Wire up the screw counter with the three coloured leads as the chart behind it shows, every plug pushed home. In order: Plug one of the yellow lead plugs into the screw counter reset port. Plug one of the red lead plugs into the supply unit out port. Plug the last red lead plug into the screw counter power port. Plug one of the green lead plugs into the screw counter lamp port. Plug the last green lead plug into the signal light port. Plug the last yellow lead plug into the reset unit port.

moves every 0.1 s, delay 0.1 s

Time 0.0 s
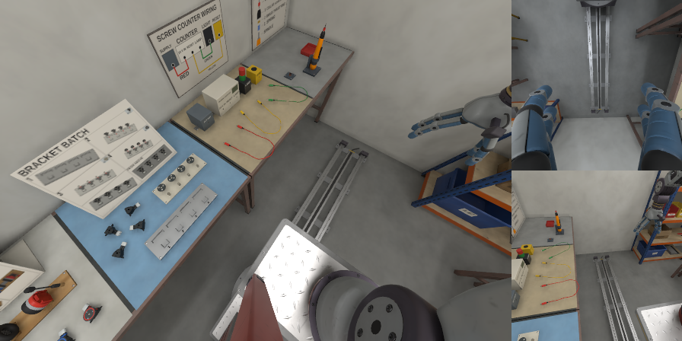C564 R632602319500600500420500560126t518426647i518574647m482574647r482426647e585480262 E537564

hold
B501500502
B504500507
B509500514
B514500521
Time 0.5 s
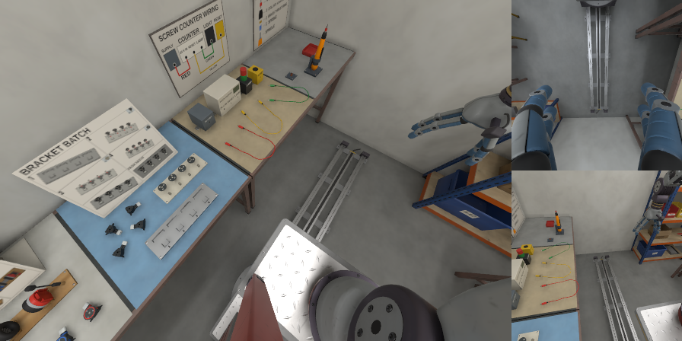C564 R632602319500600500420500560126t518426647i518574647m482574647r482426647e585480263 E537564

B518500528
B523499535
B528498541
B533497548
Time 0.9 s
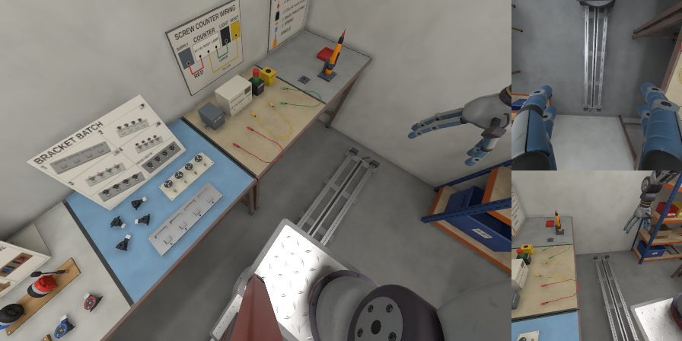C564 R632602319500600500420500560126t518426647i518574647m482574647r482426647e585480263 E537564

B538496554
B543494560
B548491565
B553487569
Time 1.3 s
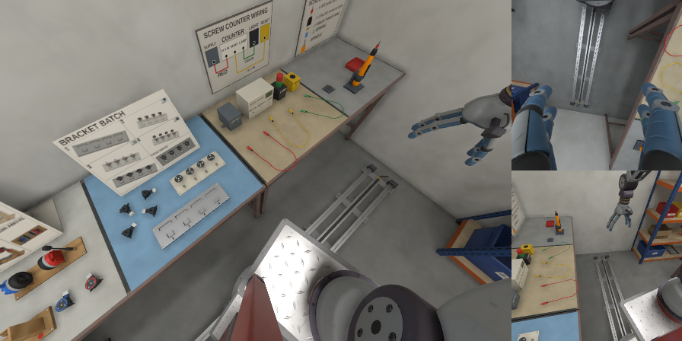C564 R632602319500600500420500560126t518426647i518574647m482574647r482426647e585480263 E537564

B557484573
B560480577
B562475581
B564470584
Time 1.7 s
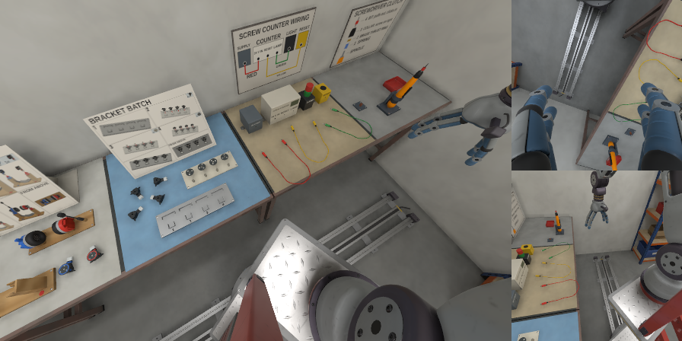C564 R632602319500600500420500560126t518426647i518574647m482574647r482426647e585480263 E537564

B565465586
B565460588
B563455589
B561450589
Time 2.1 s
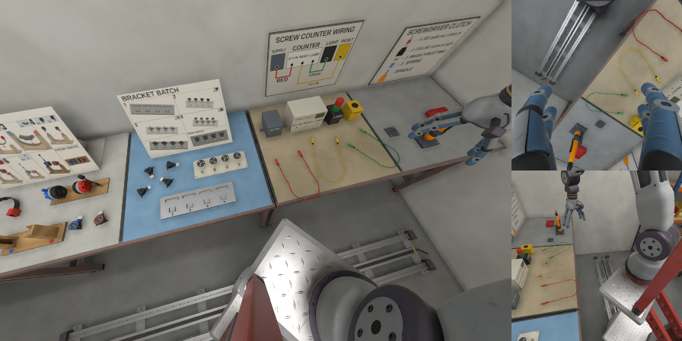C564 R632602319500600500420501560126t518426647i518574647m482574647r482426647e585480262 E537564

B557447589
B553444588
B548443587
B544442585
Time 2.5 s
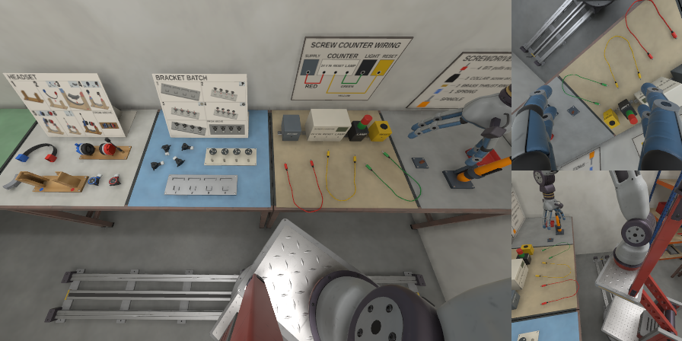C564 R632602319500600500420501560126t518426647i518574647m482574647r482426647e584480261 E537564

B538441582
B532442579
B527445575
B522448572
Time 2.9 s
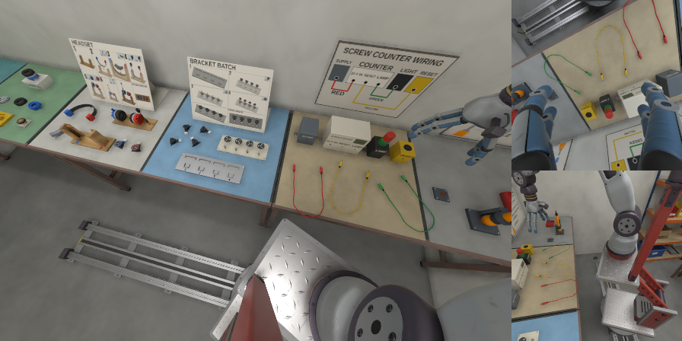C564 R632602319500600500420501560126t518426647i518574647m482574647r482426647e585480262 E537564

B517451567
B513456562
B510460556
B507465551
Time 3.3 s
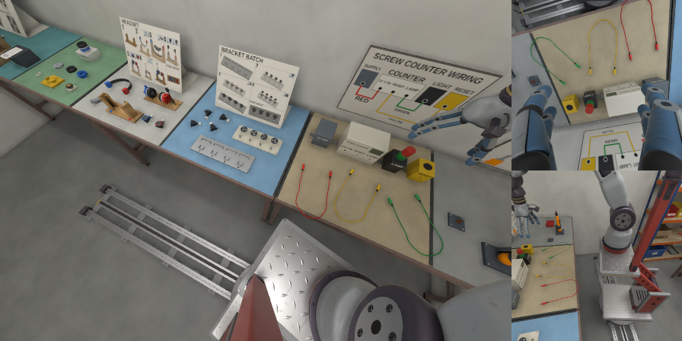C564 R632602319500600500420501560126t518426647i518574647m482574647r482426647e585480262 E537564

B505469545
B504474538
B502479531
B501484524
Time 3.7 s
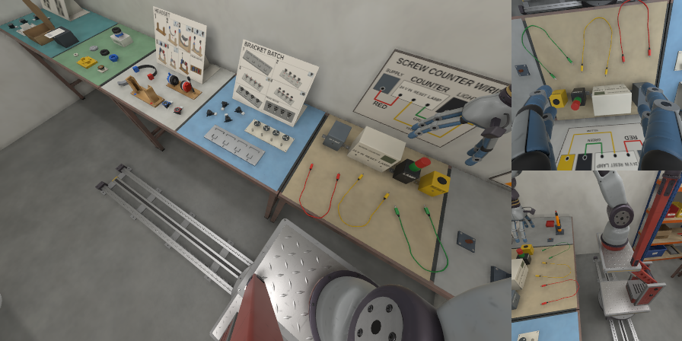C564 R632602319500600500420500560126t518426647i518574647m482574647r482426647e585480263 E537564

B501489517
B500494510
hold
hold
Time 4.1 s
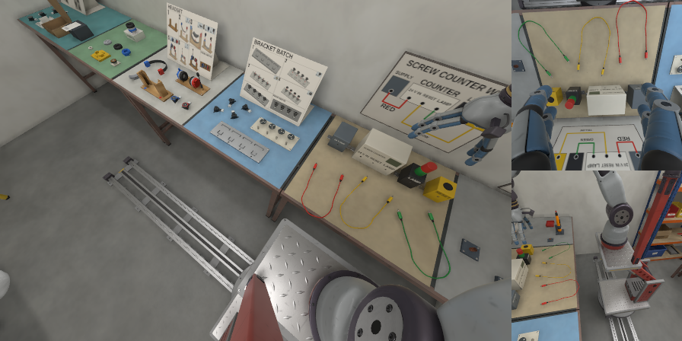C564 R632601319500600500420500560126t518426647i518574647m482574647r482426647e585480263 E537564

hold
hold
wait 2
E488497
E463491
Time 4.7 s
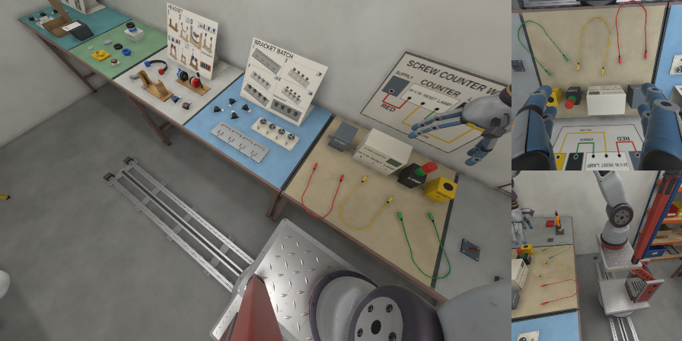C564 R632602319500600500419500559126t518426647i518574647m482574647r482426647e585480263 E536564

E429483
E395475
E369469
E353465
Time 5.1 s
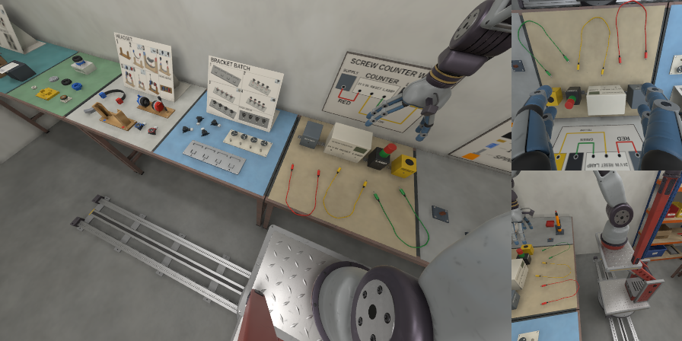C558 R583603365500600500402500520126t518426647i518574647m482574647r482426647e564482294 E512558

E351465
E362467
E385473
E419481
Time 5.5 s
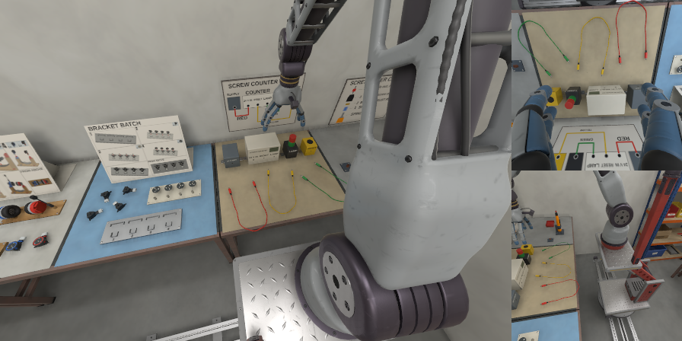C550 R500606387500600500406500465126t518426647i518574647m482574647r482426647e521484317 E479550

hold
hold
hold
hold
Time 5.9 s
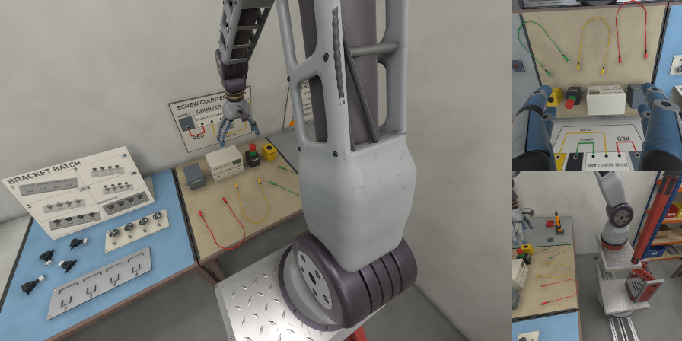C549 R483606386500600500411500455126t518426647i518574647m482574647r482426647e512485319 E473549

hold
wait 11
R499515499500502500500t500503500i500497500m500497500r500503500
R498531498500503500500t500507500i500494500m500494500r500506500
R496546498500504500500t500509500i500491500m500491500r500509500
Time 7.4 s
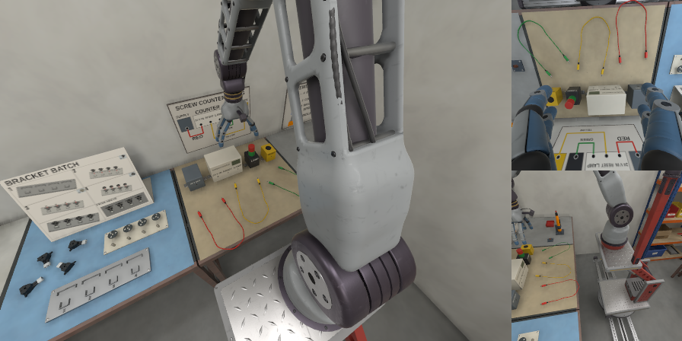C549 R482610386500600500410500456126t518428647i518572647m482572647r482428647e510487321 E473549

R496552497500504500500t500510500i500490500m500490500r500510500
R496557497500504500500t500509500i500490500m500490500r500510500
R496557496500504500500t500507500i500490500m500490500r500510500
R496557497501504500500t500505500i500489500m500489500r500511500
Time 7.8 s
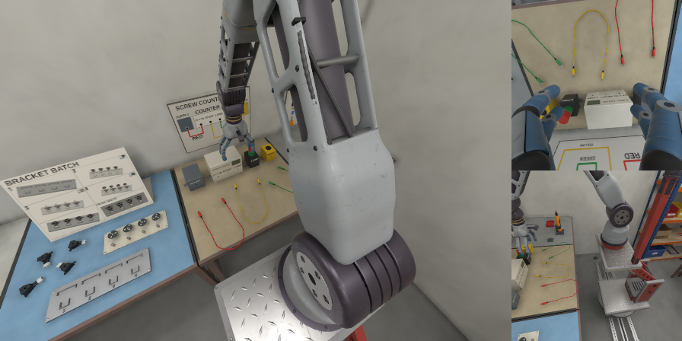C549 R481632385500600500408500461102t518441647i518559647m482559647r482441647e504497333 E473549

R496557497500504500500t500505500i500489500m500489500r500511500
R496557497500503501500t500506500i500489499m500489499r500511499
R496557497500504501500t500507500i500489494m500489494r500511494
R496557497501504500500t500508499i500489489m500489489r500511489
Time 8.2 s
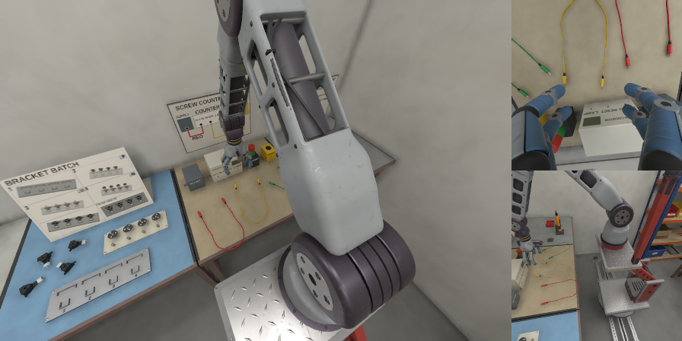C549 R479658383500600499406500467077t518450647i518543645m482543645r482457645e497512344 E473549

R496556497501504500500t500509497i500490487m500490487r500510487
R496552497501504500500t500509493i500491489m500491489r500509489
R497546497500504500500t500509490i500491494m500491494r500509494
R498535498500504500500t500509488i500490498m500490498r500510498
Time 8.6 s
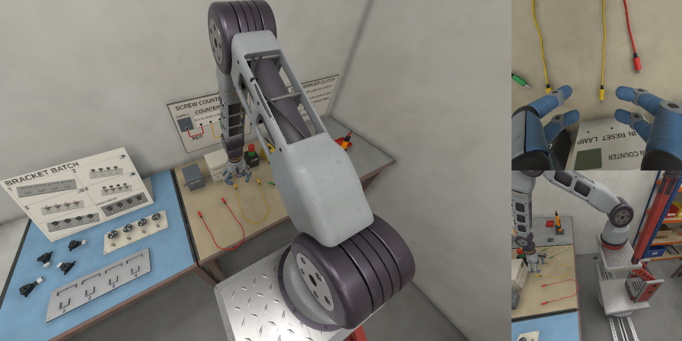C549 R477677382500600500404500472054t518460642i518531632m482531632r482469632e492529352 E473549

R499524499t500509491i500495500m500495500r500505500
R499512500501502501500t500508495i500495500m500495500r500505500
Rt500507498i500496500m500496500r500504500
Rt500508500
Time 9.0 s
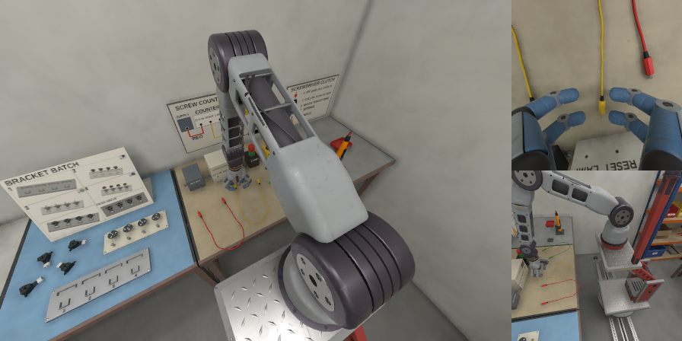C549 R477686382500600500403500475035t518472631i518523631m482523631r482477631e490534355 E473549

Rt500506500
hold
Rt500500499i500497499m500497499r500503499
Rt500502498i500492497m500492497r500508497
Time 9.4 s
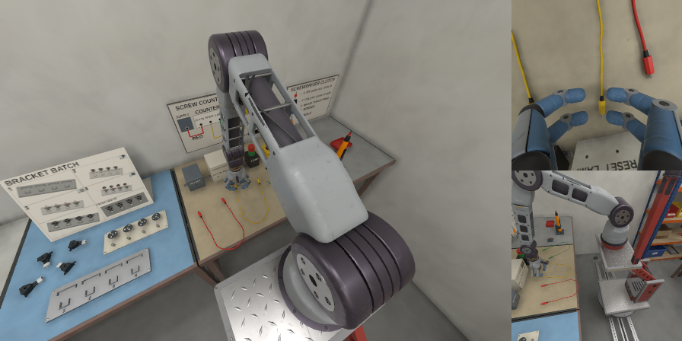C549 R477686382500600500403500476026t518479631i518520631m482520631r482480631e490534355 E473549

Rt500501500i500501500m500501500r500499500
Ri500503501m500503501r500497501
hold
R499502500
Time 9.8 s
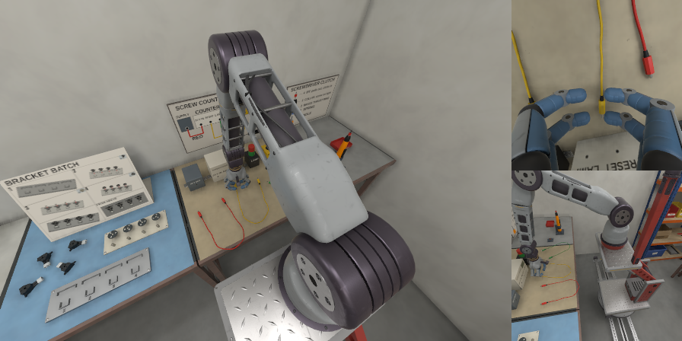C549 R477686382500600500403500475024t518480630i518519630m482519630r482481630e490534355 E473549

R496507499
R493513499
R494517499499499499500
R497518500
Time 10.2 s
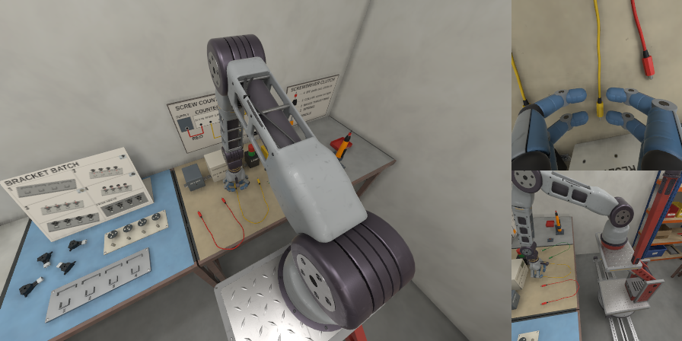C549 R475690382500600500403500475025t518480631i518520631m482520631r482480631e488539355 E473549

R499515500
R499511500
R499506500
hold
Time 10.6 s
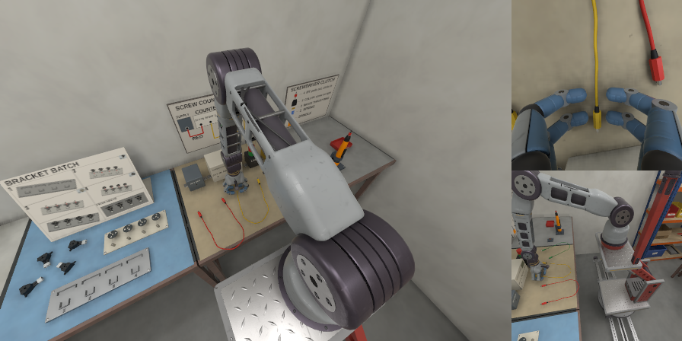C549 R474695382500600499403500475025t518480631i518520631m482520631r482480631e487543356 E473549

hold
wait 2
R500501500
R500502500
hold
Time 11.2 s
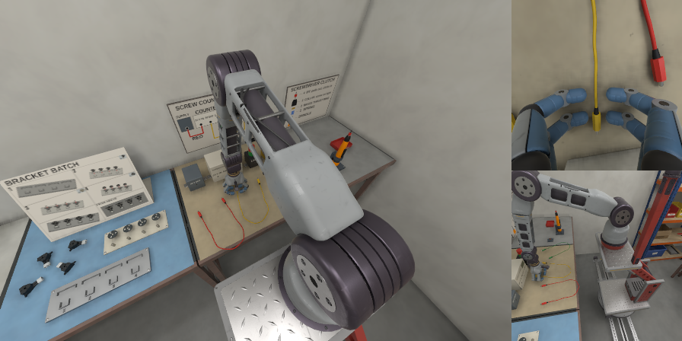C549 R474696382500600499403500475025t518480631i518520631m482520631r482480631e487543357 E473549

R500501500
R500501500
R501502500
R500500500
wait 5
Rt500504500i500497500m500497500r500503500
Rt500506500i500495500m500495500r500505500
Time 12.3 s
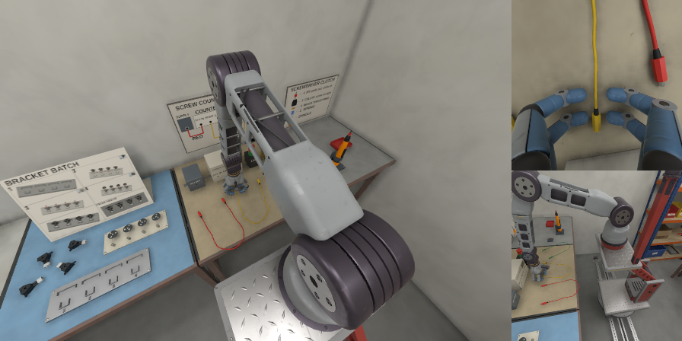C549 R474696382500600499403500475023t518481631i518520631m482520630r482480631e487544357 E473549

Ri500495500m500495500r500505500
Rt500503500i500495500m500495500r500505500
Rt500502500i500495500m500495500r500505500
Rt500502500i500495500m500495500r500505500
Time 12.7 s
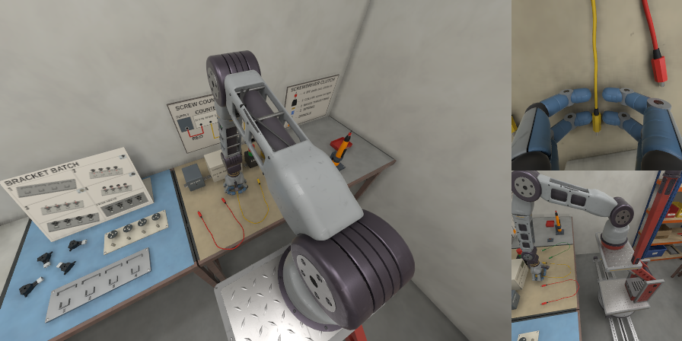C549 R474696382500600499403500475011t518486631i518514631m482514631r482486631e487544357 E473549

Rt500503500i500495500m500498500r500501500
Rt500504500i500495500m500501500r500499500
Rt500504500i500495500
Rt500504500i500495500
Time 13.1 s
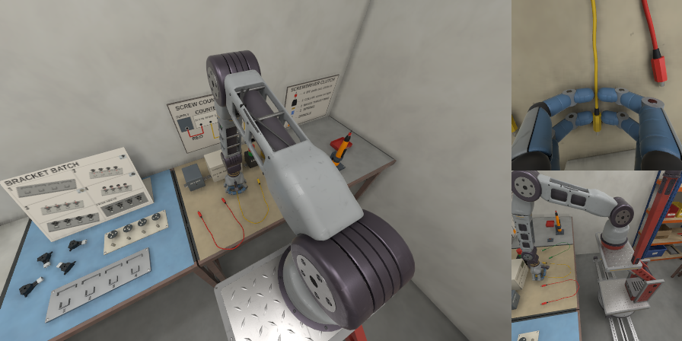C549 R474696382500600499403500475002t518490631i518508631m482514631r482486631e487544357 E473549

Rt500504500i500495500
Rt500505500i500494500
Rt500500499i500498499m500499500r500501500
Rt500507495i500489493m500489495r500511495
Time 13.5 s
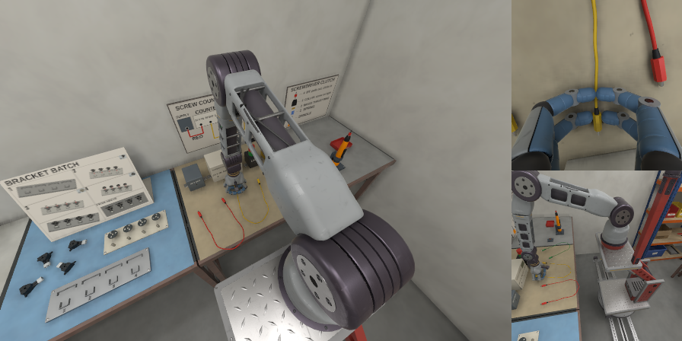C549 R474696382500600499403500475000t518491632i518507632m482514631r482486631e487543357 E473549

Rt500514489i500479483m500479487r500521487
Rt500520484i500471475m500472479r500528479
R500498500500499500500i500472476
R500490500500497500500
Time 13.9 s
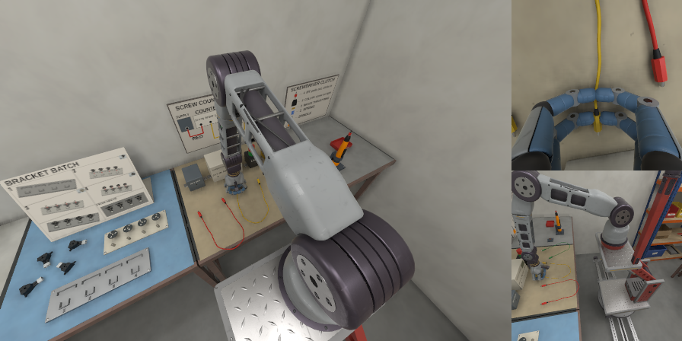C549 R474696382500600499403500474000t518493631i518505630m482511629r482489629e487543357 E473549

R499482502501495500500
R497474505501493500500t500519485
R494475510500492500500
R491485516500491500500
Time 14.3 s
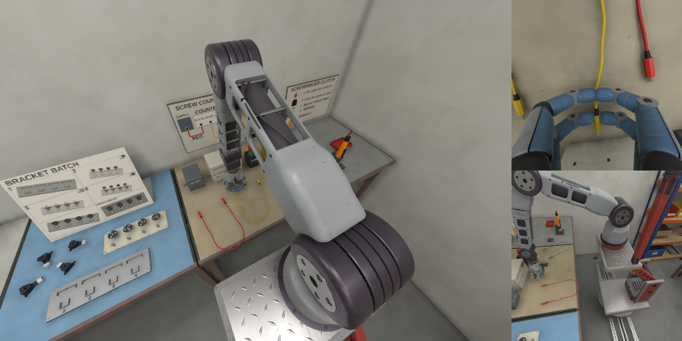C549 R473687384500600500406500466000t518493631i518505630m482511629r482489629e488536354 E473549

R490498518500491500500
R491505514500491500500
R494506509500492501500
hold
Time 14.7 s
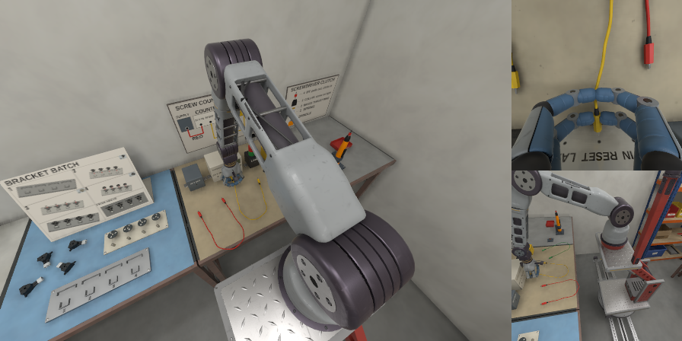C549 R470687389500600500411500454000t518493631i518505630m482511629r482489629e487539355 E473549

hold
hold
hold
hold
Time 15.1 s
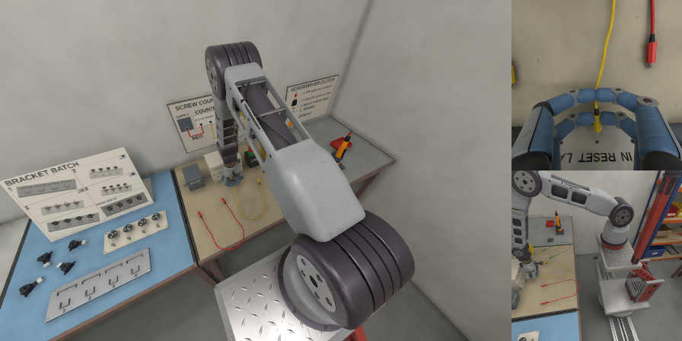C549 R470688390500600500412500453000t518493631i518505630m482511629r482489629e488539355 E473549

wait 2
R499500503500501500500
R498500505500502499500
R497501506
R497501506499502500500
R498500505
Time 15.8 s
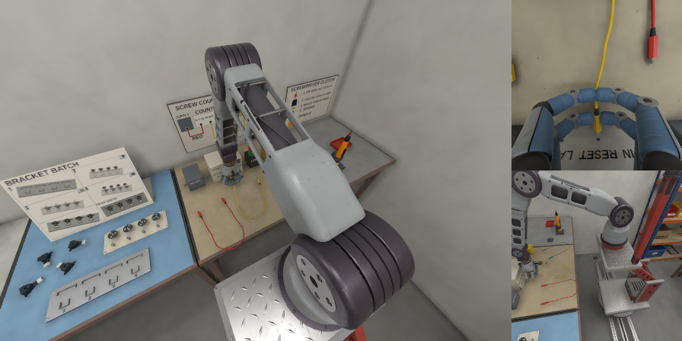C549 R469688391500600500411500455000t518493631i518505630m482511629r482489629e487540356 E473549

R498500505
R497500505
R497500506
R497499506
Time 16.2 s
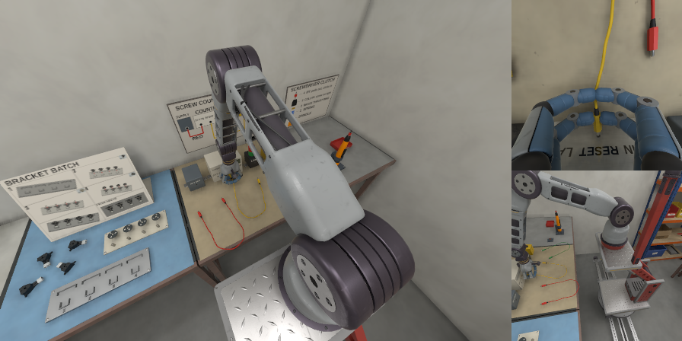C549 R468688394500600499410500456000t518493631i518505630m482511629r482489629e487541356 E473549

R496499507
R496498508
R495498509
R495498510
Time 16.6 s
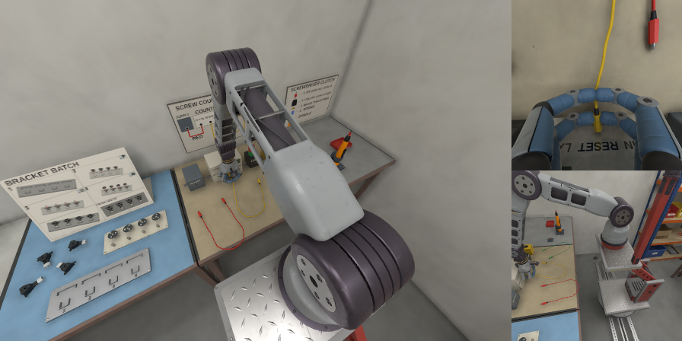C549 R467688395500600499410500456000t518493631i518505630m482511629r482489629e487542356 E473549

R494498511
R495498509
R496498508
R497498506
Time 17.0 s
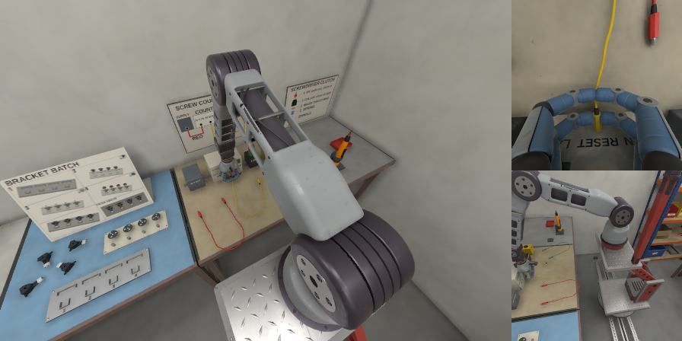C549 R466688397501600499410500456000t518493631i518505630m482511629r482489629e487543357 E473549

R499499503
R499500502
R500500501
R500500500
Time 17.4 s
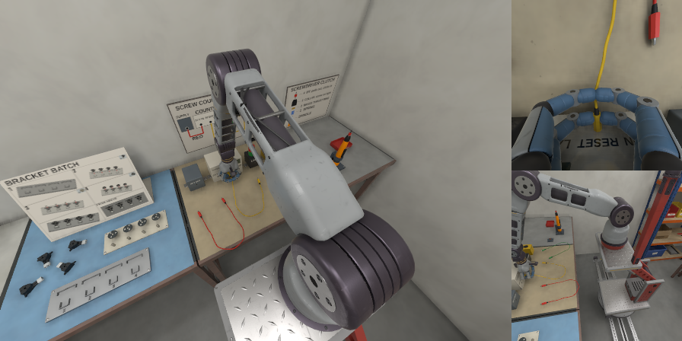C549 R466688396500600499410500456000t518493631i518505630m482511629r482489629e487543356 E473549

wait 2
Rt500516487i500475480m500476483r500524483
R500499500t500505494i500490491m500488492r500512492
Rt500492499i500508498m500503499r500497499
R500497499t500487500i500515500m500509501r500491501
R500486493500499500500t500486502i500517501m500510501r500490501
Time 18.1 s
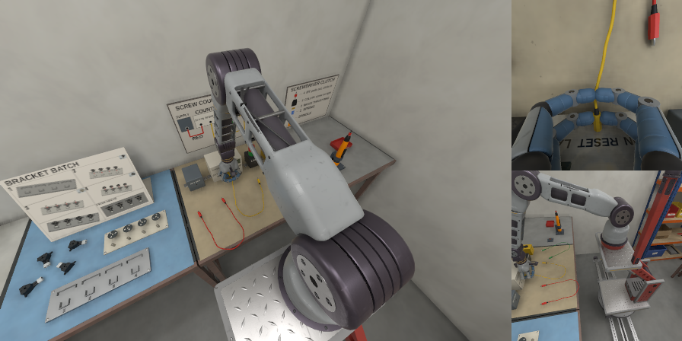C549 R466687396500600499410500456003t518489629i518508629m482513629r482487629e487542356 E473549

R497476484t500493501i500511502
R488477470500498500500i500504501m500503501r500497501
R478486458500497500500t500501500
R471494451500496500500i500499500r500501500
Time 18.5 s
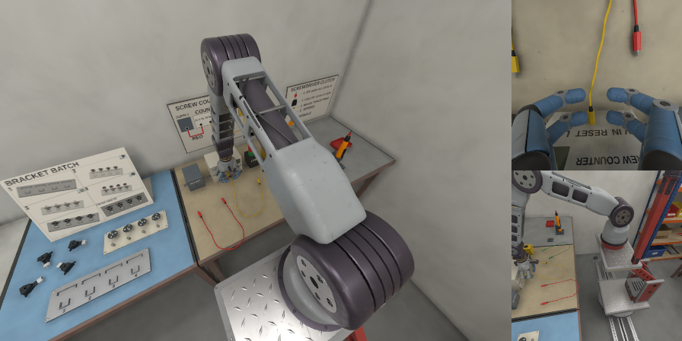C549 R463680388500600500411500454027t518479631i518521631m482521631r482479631e483532350 E473549

R469498450500496500500m500499500
R469500449500496499500
R469500449500496500500
R469502450500496500500
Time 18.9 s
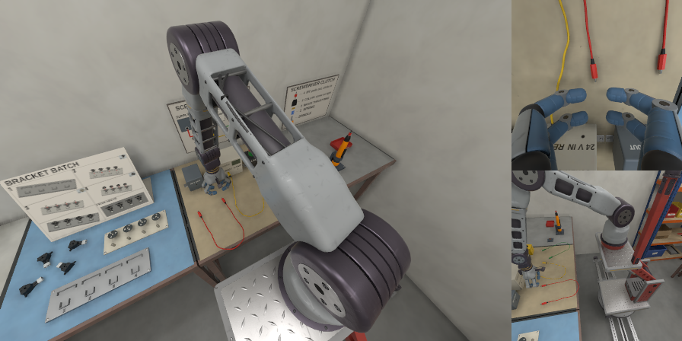C549 R451679367501600500414501449025t518480631i518520631m482520631r482479631e471528338 E473549

R470506451499497500500
R473511455499497500500
R477515462500496500500
R483515472500496501500
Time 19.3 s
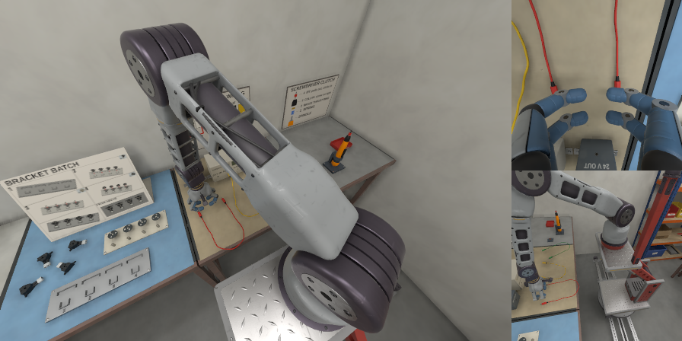C549 R439682348501600500416501445025t518480631i518520631m482520631r482479631e460530328 E473549

R488512481500496501500
R494507490
hold
R500500500
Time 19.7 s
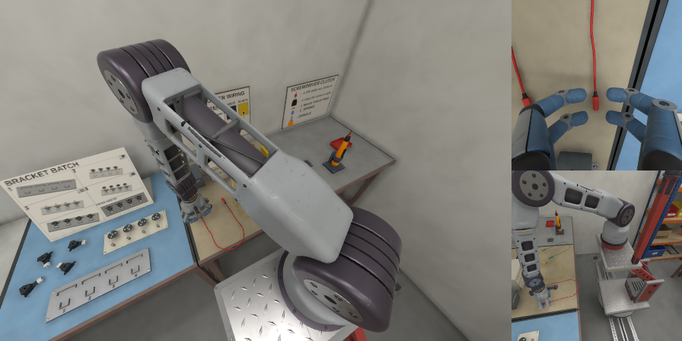C549 R435686341500600501419500441025t518480631i518520631m482520631r482480631e456533325 E473549

hold
hold
hold
hold
R502508500
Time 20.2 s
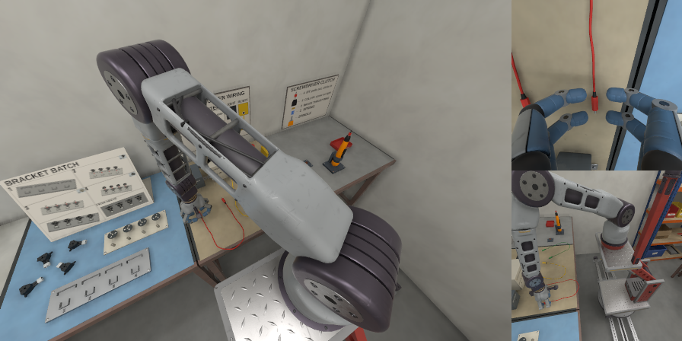C549 R435686341500600500419500441025t518480631i518520631m482520631r482480631e456533325 E473549

R503516501
R503522501
R501520501
R501516500
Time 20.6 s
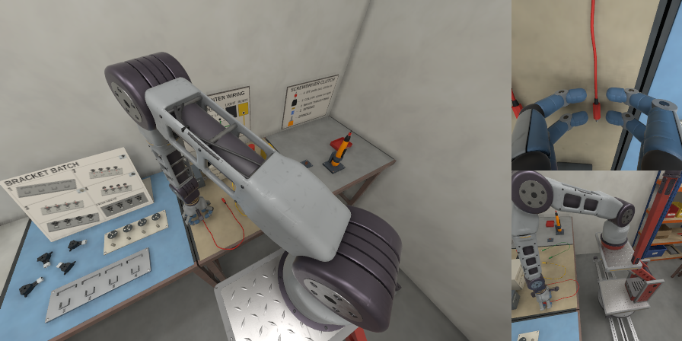C549 R436694341500600500419500441025t518480631i518520631m482520631r482480631e454539327 E473549

R500511500
R500507500
hold
R500501500
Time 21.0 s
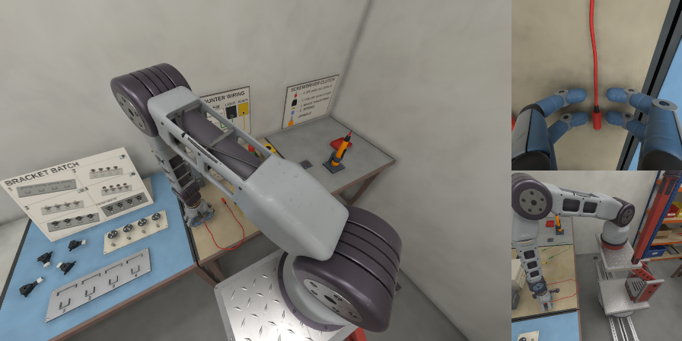C549 R436696341500600500419500441024t518480630i518520630m482519630r482480630e454542327 E473549

hold
Rt500501500i500499500m500499500r500501500
Rt500504500i500495500m500495500r500505500
hold
Rt500504500i500495500m500495500r500505500
Rt500503500i500496500m500495500r500505500
Ri500496500m500496500r500505500
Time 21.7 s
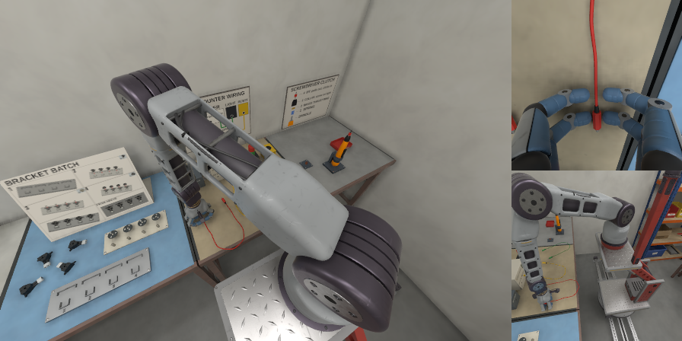C549 R436696341500600500419500441014t518485630i518514630m482514630r482486630e454542327 E473549

Rt500503500i500496500m500496500r500504500
Rt500503500i500496500m500501500r500499500
Rt500504500i500496500
Rt500504500i500496500
